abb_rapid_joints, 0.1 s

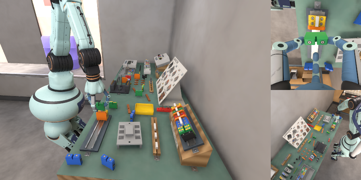R joints 49 11 128 13 38 -24, 231 -268 954, 1 4 -100, 82 -58 -1, 54, tips 0 -38 147, 33 20 147, -25 14 145. Torso joints 272. Base. Camera 369 -856 1328, 8 90 -44, 100 -8 1
MoveAbsJ [49.2,11.5,127.6,13.2,37.5,-24.4], vmax, fine, tool0;
g_MoveTo 54.2;
Set_thumb [0.0,-38.1,146.7];
Set_index [32.8,19.8,146.8];
Set_middle [-24.9,14.5,145.1];
Set_torso [271.9];
Set_base [0.0,0.0,0.0];

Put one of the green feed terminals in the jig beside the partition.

MoveAbsJ [49.2,16.1,128.5,15.3,32.1,-26.6], vmax, fine, tool0;
g_MoveTo 35.0;
Set_thumb [0.0,-26.1,144.2];
Set_index [19.8,8.3,142.8];
Set_middle [-18.7,10.9,143.0];
